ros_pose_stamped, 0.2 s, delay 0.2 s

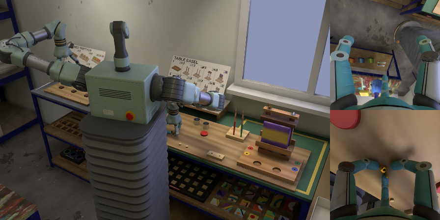R 416 -98 14, 0 0 -100, 12 -99 0, 30, tips 0 -23 133, 20 12 133, -19 11 132. L 243 461 440, 0 0 -100, 48 -88 0, 142, tips 0 82 147, 71 -41 147, -71 -41 147. Base. Camera -1136 -600 1131, 81 29 -50, 32 -95 -3
right_pose: {position: {x: 0.4161, y: -0.0978, z: 0.0140}, orientation: {x: -0.998, y: -0.061, z: -0.003, w: 0.002}}
right_gripper: {position: 0.0301}
right_thumb: {thumb_x: 0.0000, thumb_y: -0.0233, thumb_z: 0.1326}
right_index: {index_x: 0.0200, index_y: 0.0118, index_z: 0.1327}
right_middle: {middle_x: -0.0194, middle_y: 0.0114, middle_z: 0.1325}
left_pose: {position: {x: 0.2432, y: 0.4608, z: 0.4404}, orientation: {x: 0.969, y: 0.246, z: -0.001, w: 0.002}}
left_gripper: {position: 0.1421}
left_thumb: {thumb_x: 0.0000, thumb_y: 0.0820, thumb_z: 0.1466}
left_index: {index_x: 0.0711, index_y: -0.0410, index_z: 0.1465}
left_middle: {middle_x: -0.0711, middle_y: -0.0410, middle_z: 0.1466}
base: {forward: 0.0000, left: 0.0000, turn_left: 0.000}

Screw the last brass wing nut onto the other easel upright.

right_pose: {position: {x: 0.4157, y: -0.0978, z: 0.0116}, orientation: {x: -0.998, y: -0.061, z: -0.003, w: 0.002}}
right_gripper: {position: 0.0303}
right_thumb: {thumb_x: 0.0000, thumb_y: -0.0232, thumb_z: 0.1326}
right_index: {index_x: 0.0204, index_y: 0.0116, index_z: 0.1323}
right_middle: {middle_x: -0.0194, middle_y: 0.0117, middle_z: 0.1323}
left_pose: {position: {x: 0.2433, y: 0.4608, z: 0.4403}, orientation: {x: 0.969, y: 0.246, z: -0.001, w: 0.002}}
